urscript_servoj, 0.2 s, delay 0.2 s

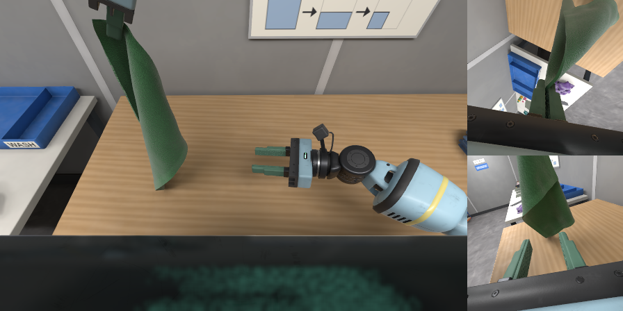R joints 41 48 -57 109 126 -30 -75, 409 -61 1006, 20 97 -17, 98 -20 0, 44. L joints 143 21 -114 97 101 -102 -22, 457 184 1287, 29 50 -82, -94 0 -34, 3. Torso joints 516. Base. Head 0 52. Camera 89 0 1434, 62 0 -79, 0 -100 0
servoj([0.7219, 0.8343, -0.9869, 1.8947, 2.1972, -0.5152, -1.3172]) # right
rq_move(154) # right
servoj([2.4911, 0.3684, -1.9821, 1.6843, 1.7681, -1.7886, -0.3881]) # left
rq_move(248) # left
set_torso([0.516])
set_base([0.000, 0.000, 0.0000])
set_head([0.0001, 0.9076])

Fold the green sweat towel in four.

servoj([2.4905, 0.3684, -1.9820, 1.6832, 1.7689, -1.7893, -0.3896]) # left
rq_move(250) # left
